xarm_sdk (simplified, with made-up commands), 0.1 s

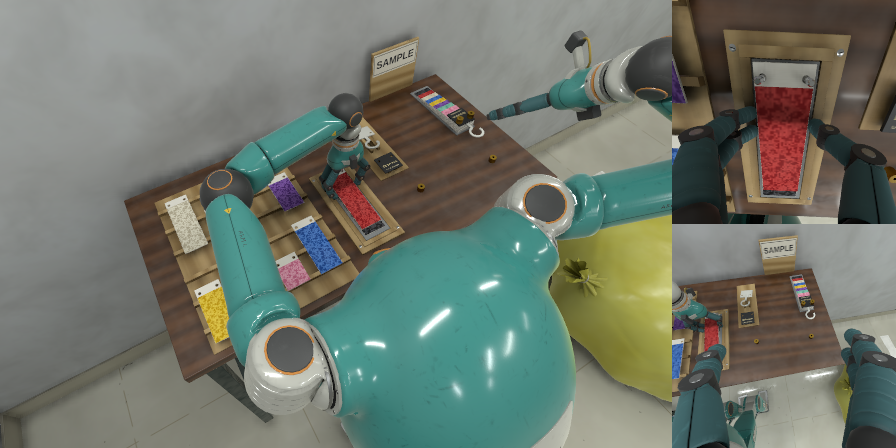R 219 -358 330, 67 -15 -73, -18 -98 4, 126, tips 0 -75 146, 12 74 147, -12 74 147. L 449 -104 31, -1 2 -100, -5 -100 -2, 56, tips 0 35 146, 12 -38 147, -12 -37 147. Base. Camera -96 240 811, 49 -28 -83, -53 -85 -3
right.set_servo_cartesian([219.0, -358.0, 330.1, 177.1, -42.9, -8.3])
right.set_gripper_position(850)
right.move_thumb(0.0, -74.9, 145.6)
right.move_index(11.5, 73.6, 146.7)
right.move_middle(-11.5, 73.6, 146.7)
left.set_servo_cartesian([448.9, -104.2, 30.9, -179.1, 0.5, -2.7])
left.set_gripper_position(375)
left.move_thumb(0.0, 35.3, 145.5)
left.move_index(11.5, -37.6, 146.8)
left.move_middle(-11.5, -37.1, 146.8)
base.move(0.0, 0.0, 0.0)

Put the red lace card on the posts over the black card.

left.set_servo_cartesian([448.8, -104.2, 35.1, -179.1, 0.5, -2.7])
left.set_gripper_position(429)
left.move_thumb(0.0, 39.9, 145.5)
left.move_index(11.5, -41.2, 146.9)
left.move_middle(-11.5, -40.9, 146.8)
